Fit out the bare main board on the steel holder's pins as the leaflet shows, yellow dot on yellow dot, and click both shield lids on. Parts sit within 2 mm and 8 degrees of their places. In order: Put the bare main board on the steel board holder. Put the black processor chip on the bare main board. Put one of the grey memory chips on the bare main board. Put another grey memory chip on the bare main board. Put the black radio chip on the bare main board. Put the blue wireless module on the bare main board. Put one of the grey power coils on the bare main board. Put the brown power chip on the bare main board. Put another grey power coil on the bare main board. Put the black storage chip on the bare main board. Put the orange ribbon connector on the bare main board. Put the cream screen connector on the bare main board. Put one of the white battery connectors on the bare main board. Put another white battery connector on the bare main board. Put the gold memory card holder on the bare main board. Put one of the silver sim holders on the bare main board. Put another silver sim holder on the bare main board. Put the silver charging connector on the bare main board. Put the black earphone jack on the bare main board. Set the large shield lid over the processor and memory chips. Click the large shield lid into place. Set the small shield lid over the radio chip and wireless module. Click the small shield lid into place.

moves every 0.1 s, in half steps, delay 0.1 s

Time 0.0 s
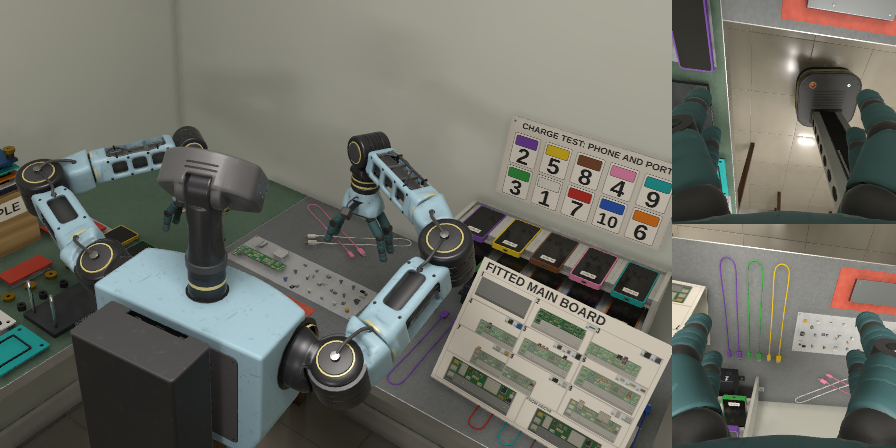C532 R526704563500600500412500547112t519434631i519566631m481566631r481434631e558661494 L432722591500600500589500453112t519566631i519434631m481434631r481566631e365678555

R500500496 L500498496
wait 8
R502496496t500501500i500499500m500499500r500501500
R502488496t500512500i500488500m500488500r500512500
R502480496
Rt500511500i500489500m500489500r500511500
R500490496t500510499i500490499m500490499r500510499
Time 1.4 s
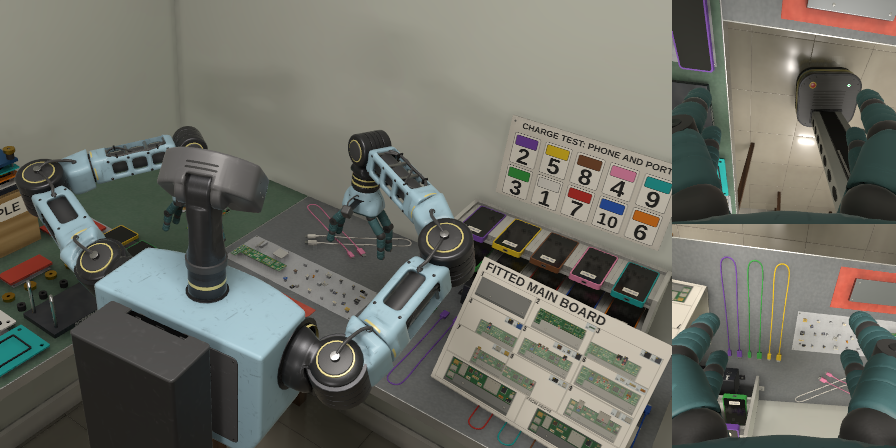C532 R527702563500600500412500547095t519445631i519556632m481556632r481444632e558661494 L432722591500600500589500453112t519566631i519434631m481434631r481566631e365678555

Rt500511498i500490500m500490500r500510500
Rt500511493i500489495m500489495r500511495
Rt500515486i500489489m500489489r500511489
Rt500516483i500485484m500485484r500515484
